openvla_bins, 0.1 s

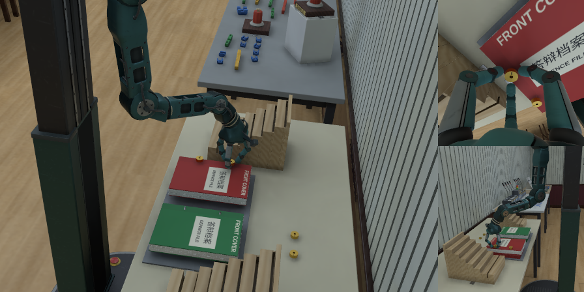R 40 48 1830, -7 82 57, -97 9 -25, 33, tips 0 -25 152, 21 12 153, -22 13 153. Base. Camera 1900, 6 -82 -57

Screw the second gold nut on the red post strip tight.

128 128 128 128 126 126 57 128 128 128 128 128 128 128 128 128 128 128 128
